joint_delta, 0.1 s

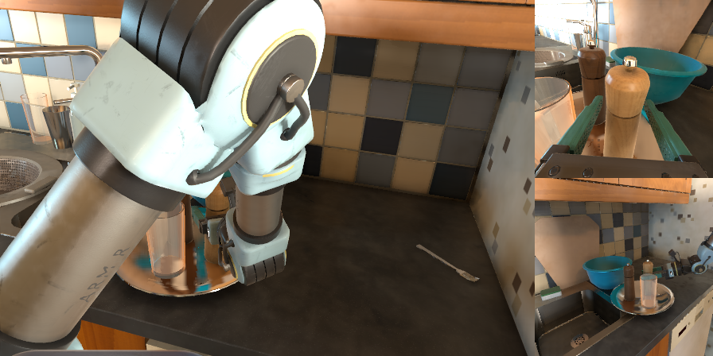R joints 101 33 36 132 110 50 11, 519 -528 105, 96 -15 -25, -15 -99 0, 68. Torso joints 631. Camera -104 -271 504, 77 -46 -44, -49 -87 5

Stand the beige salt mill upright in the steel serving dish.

R501501499499499500500502
